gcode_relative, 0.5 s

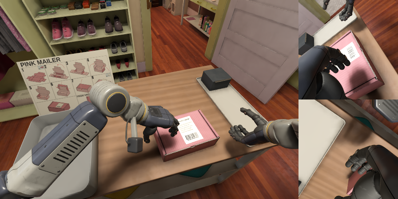R 380 -178 152, 94 -5 -34, -34 -1 -94, 60, tips 15 9 125, 21 84 126, 4 84 126, -13 84 121, -28 87 109. L 367 130 169, 0 1 -100, -13 99 1, 70, tips 15 -4 124, 21 -89 125, 4 -90 125, -13 -89 122, -27 -91 108. Base. Camera 154 183 584, 68 -8 -73, -18 -98 -5

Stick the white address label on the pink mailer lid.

T1 G91 G1 X0.0 Y0.0 Z0.0 A0.0 B0.0 C0.0 S59.8
T2 G91 G1 X-0.7 Y6.5 Z2.4 A0.0 B0.0 C0.0 S70.7
